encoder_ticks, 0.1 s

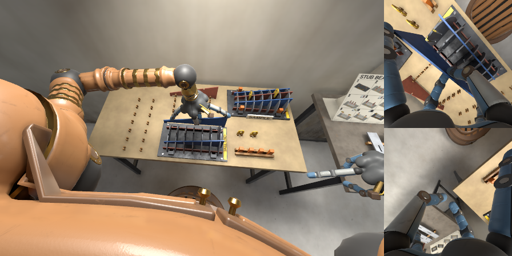R joints 106 84 -101 134 78 -86 15, 378 -517 247, 0 0 -100, 97 23 0, 14, tips 0 -17 179, 144 0 159, 0 17 179, -143 0 160. L joints 55 69 -101 131 66 -83 89, 501 104 199, 6 -21 -98, -98 -21 -1, 0, tips 0 9 178, 143 0 160, 0 -8 178, -142 0 161. Torso joints 482. Base. Head 17 62. Camera 96 17 867, 45 14 -88, 29 -96 0
3258,3008,899,3575,2939,1071,2221,14,0,-17,179,144,0,159,0,17,179,-143,0,160,2675,2829,900,3538,2803,1099,3061,0,0,9,178,143,0,160,0,-8,178,-142,0,161,482,0,0,2048,2242,2749

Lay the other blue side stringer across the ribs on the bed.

3258,3007,898,3575,2938,1071,2221,15,0,-18,179,147,0,156,0,17,179,-147,0,156,2676,2825,895,3534,2804,1102,3057,0,0,-18,157,135,0,166,0,29,145,-135,0,166,482,0,0,2048,2241,2749
